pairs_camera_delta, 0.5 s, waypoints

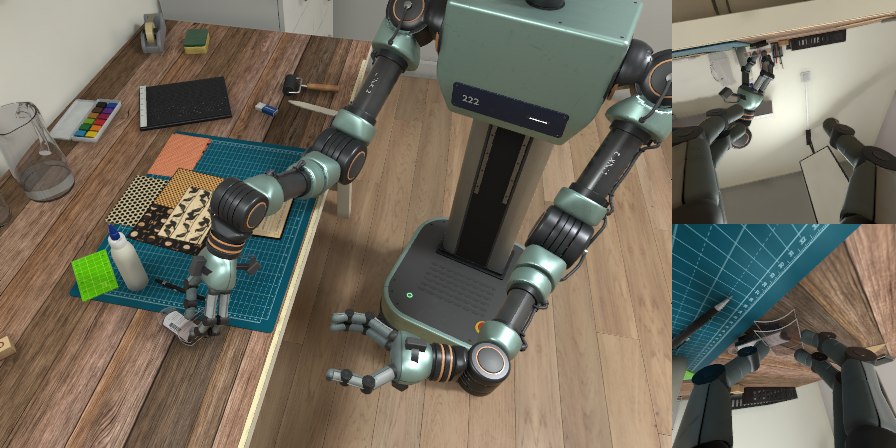R -245 170 907, -39 86 34, 59 51 -62, 30, tips 0 -25 145, 12 25 146, -12 19 145. L 3 195 819, -99 -16 -4, -6 60 -80, 87, tips 0 53 145, 12 -52 146, -12 -51 146. Camera 833, 0 -66 -75

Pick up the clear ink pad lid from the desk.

R: position x=+67 y=-43 z=+44 rotation rx=+0.5 ry=+11.6 rz=+13.3 grip=-16 thumb thumb_x=+0 thumb_y=+7 thumb_z=-2 index index_x=+0 index_y=-8 index_z=-2 middle middle_x=+0 middle_y=-3 middle_z=+0 | L: position x=+0 y=+0 z=+0 grip=+1 thumb thumb_x=+0 thumb_y=+0 thumb_z=+0 index index_x=+0 index_y=+0 index_z=+0 middle middle_x=+0 middle_y=+0 middle_z=+0
